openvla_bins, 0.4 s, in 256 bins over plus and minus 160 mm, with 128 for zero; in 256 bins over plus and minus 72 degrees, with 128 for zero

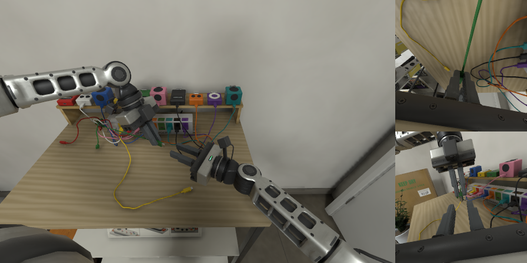R -60 57 512, -89 -30 34, 46 -60 66, 24. L -130 26 533, 37 81 47, 46 -59 66, 8. Base. Head 25 42. Camera 504, 0 -74 -67

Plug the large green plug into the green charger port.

125 127 130 128 128 128 55 128 128 128 128 128 128 0 128 128 128 128 128
